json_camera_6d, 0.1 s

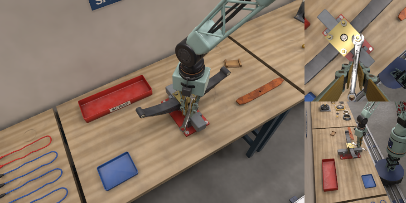R 162 39 952, 10 61 79, 91 26 -31, 17. Base. Camera 960, -9 -60 -79
{"arm": {"position": [0.162, 0.039, 0.952], "rotation": [0.396, -0.750, 0.529, 0.913, 0.260, -0.314], "gripper": 0.017}, "base": [0.000, 0.000, 0.000]}

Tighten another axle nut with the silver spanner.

{"arm": {"position": [0.156, 0.037, 0.954], "rotation": [0.446, -0.735, 0.510, 0.890, 0.306, -0.337], "gripper": 0.000}, "base": [0.000, 0.000, 0.000]}
